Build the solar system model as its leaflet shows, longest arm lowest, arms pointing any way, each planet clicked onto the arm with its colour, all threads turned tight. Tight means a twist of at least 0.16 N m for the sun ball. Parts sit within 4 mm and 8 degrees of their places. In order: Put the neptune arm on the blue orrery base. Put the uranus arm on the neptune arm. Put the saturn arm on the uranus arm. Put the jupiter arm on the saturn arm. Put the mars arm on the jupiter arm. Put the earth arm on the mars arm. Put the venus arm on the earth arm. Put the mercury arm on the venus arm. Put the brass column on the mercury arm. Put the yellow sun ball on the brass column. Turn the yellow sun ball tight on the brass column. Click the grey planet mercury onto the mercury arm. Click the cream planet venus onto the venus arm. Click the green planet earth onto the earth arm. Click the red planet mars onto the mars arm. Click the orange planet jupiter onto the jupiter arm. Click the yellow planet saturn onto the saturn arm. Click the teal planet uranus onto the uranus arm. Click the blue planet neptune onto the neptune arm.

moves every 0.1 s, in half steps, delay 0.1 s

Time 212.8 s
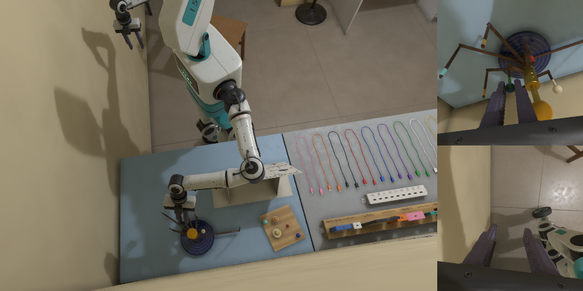C566 R371773522500600500600500505052e419726576 L444806286496590456600500492018e520731323

hold
L498500501
L498506501500500500510
L499506503500500500509
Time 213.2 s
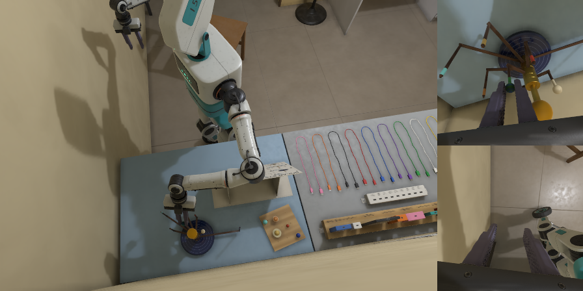C566 R371773522500600500600500505052e419726576 L444806286496590456600500492018e520731323

hold
hold
L501496502
L501470513
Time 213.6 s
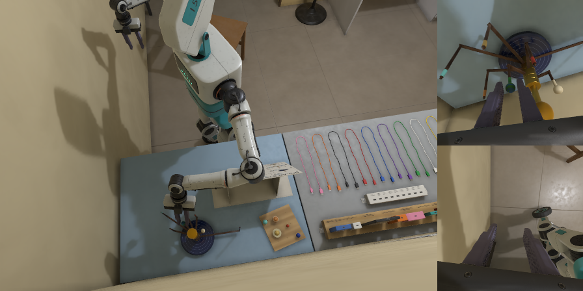C566 R371773522500600500600500505052e419726576 L444806286496590456600500492027e520731323

L502438525502502499500
L501410523506508498500
L506396513509512499500e516472506
L535410506511514498500
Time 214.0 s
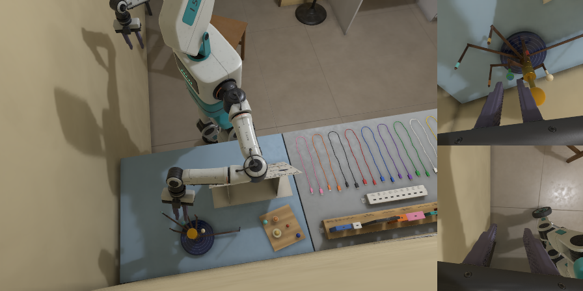C566 R371774522500600500600500505052e419726576 L445788290494591459599500486027e523727324

L568440502512516497500
L593488497514516496500
L607528496512514497500
L612546497511514498500
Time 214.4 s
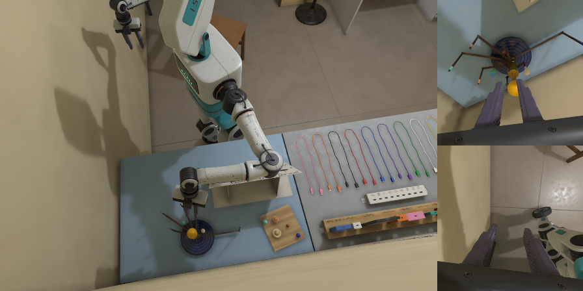C566 R371773522500600500600500505052e419726576 L464783290492595469597500474027e541729331

L613548499510514496500
L612546497510512496500
L612546497510512496500
L614546496510514496500e557518559
